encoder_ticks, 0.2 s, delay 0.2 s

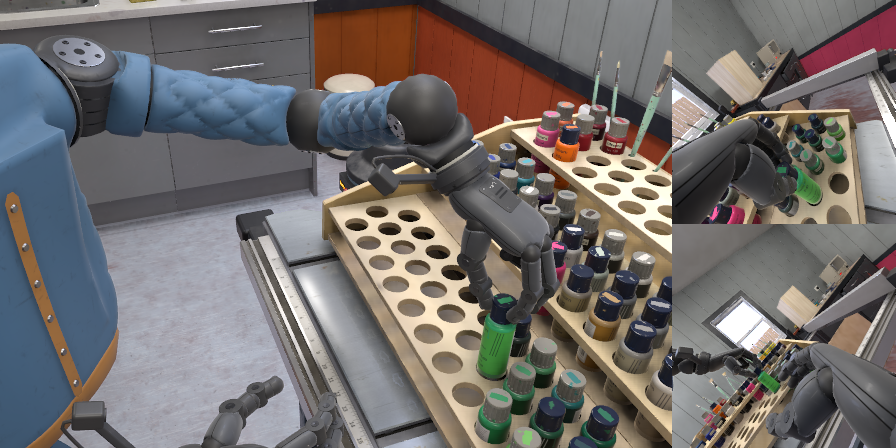R joints 19 18 -41 116 -162 21 -86, 473 55 1020, 11 99 0, 99 -11 5, 46, tips 17 16 123, 26 78 124, 6 79 124, -15 79 121. L joints 72 41 -49 97 51 -80 34, 626 233 1063, 8 -4 -100, -99 15 -9, 16, tips 17 -31 123, 25 -64 124, 6 -63 124, -14 -43 56. Torso joints 366. Camera 695 -333 1510, -36 76 -54, 91 42 0
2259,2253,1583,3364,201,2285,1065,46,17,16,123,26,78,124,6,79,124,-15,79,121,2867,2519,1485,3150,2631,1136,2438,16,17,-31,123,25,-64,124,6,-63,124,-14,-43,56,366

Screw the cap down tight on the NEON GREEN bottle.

2260,2247,1581,3360,199,2285,1063,47,17,15,123,26,78,124,6,79,124,-16,79,121,2880,2454,1444,3322,2476,879,2780,1,21,-67,106,23,-45,116,6,-45,116,-13,-42,57,366
